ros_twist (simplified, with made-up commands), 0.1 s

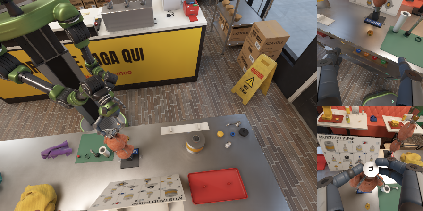R 791 0 1200, 59 -58 -56, -59 -79 20, 25, tips 0 -22 130, 12 19 130, -12 22 131. L 466 120 912, 76 -21 -61, -26 -97 1, 126, tips 0 75 145, 12 -74 146, -12 -74 146. Base. Camera 1184 22 1830, -47 32 -82, 65 75 -8

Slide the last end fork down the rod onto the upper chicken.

right_twist: {linear: {x: 0.000, y: -0.003, z: -0.056}, angular: {x: 0.00, y: -0.05, z: -0.04}}
right_gripper: {position: 0.022}
right_thumb: {thumb_x: 0.000, thumb_y: 0.000, thumb_z: 0.000}
right_index: {index_x: 0.000, index_y: 0.000, index_z: 0.000}
right_middle: {middle_x: 0.000, middle_y: 0.000, middle_z: 0.000}
left_twist: {linear: {x: 0.000, y: 0.000, z: 0.000}, angular: {x: 0.00, y: 0.00, z: 0.00}}
left_gripper: {position: 0.126}
left_thumb: {thumb_x: 0.000, thumb_y: 0.000, thumb_z: 0.000}
left_index: {index_x: 0.000, index_y: 0.000, index_z: 0.000}
left_middle: {middle_x: 0.000, middle_y: 0.000, middle_z: 0.000}
cmd_vel: {linear: {x: 0.000, y: 0.000}, angular: {z: 0.00}}
